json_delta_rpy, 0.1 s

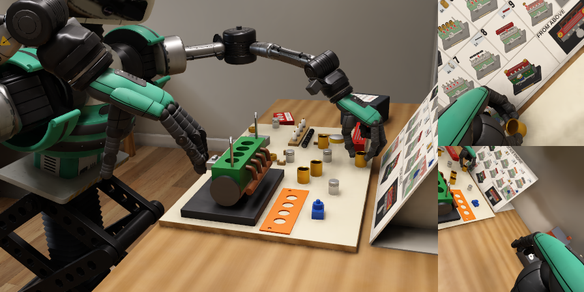R 459 -398 1028, 0 1 -100, 87 50 1, 96, tips 15 -12 123, 21 106 124, 4 106 125, -13 107 122, -28 104 102. L 673 182 847, 0 0 -100, -98 17 0, 21, tips 15 -28 124, 24 -63 125, 6 -64 125, -10 -40 64, -21 -39 58. Base. Camera 759 -907 1256, -35 87 -34, 93 36 -6

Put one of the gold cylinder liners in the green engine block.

{"left": {"position": {"x": -1.9, "y": -2.4, "z": 8.4}, "grip": 0.06, "index": {"index_x": -0.4, "index_y": 1.4, "index_z": -0.3}, "ring": {"ring_x": 0.0, "ring_y": -0.5, "ring_z": -1.6}, "little": {"little_x": 0.8, "little_y": -1.1, "little_z": -1.7}}}
